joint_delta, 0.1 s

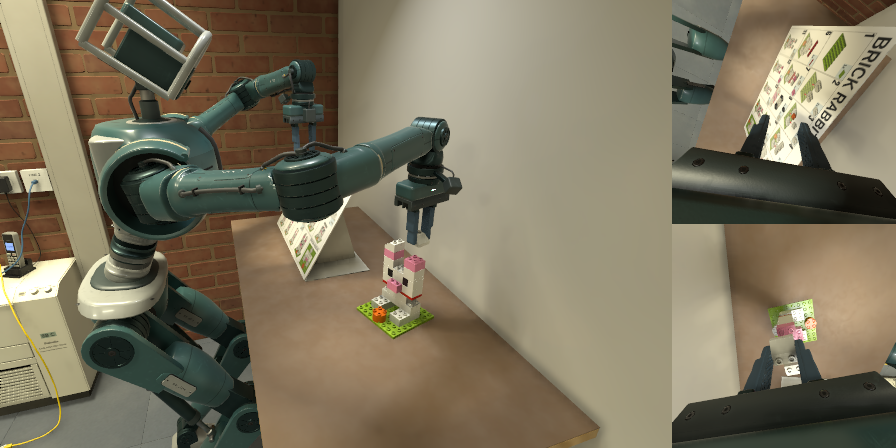R joints 104 46 -96 77 -82 96 -76, 540 -301 969, 0 0 -100, -95 -30 0, 30. L joints 120 41 -92 103 -63 103 -9, 406 162 1076, 0 0 -100, 96 28 0, 40. Torso joints 313. Base. Camera 163 -903 1287, 28 88 -39, 95 -31 0

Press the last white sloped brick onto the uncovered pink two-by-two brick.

R496510499515499496508490
